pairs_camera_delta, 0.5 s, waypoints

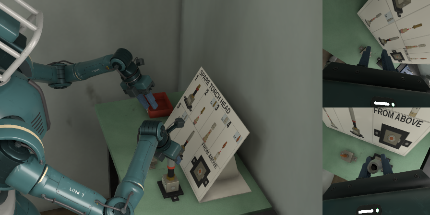R 40 167 1709, 32 47 82, 77 37 -51, 26. L -39 -8 1835, 45 72 53, 76 1 -65, 30. Base. Camera 1239, 2 -82 -57

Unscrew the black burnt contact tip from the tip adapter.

R: position x=+4 y=-79 z=-69 rotation rx=+0.1 ry=+0.8 rz=+0.1 grip=-26 | L: position x=+2 y=+8 z=-11 rotation rx=+5.7 ry=+7.5 rz=+15.0 grip=-6 | base forward=+0 left=+0 turn_left=+0.0
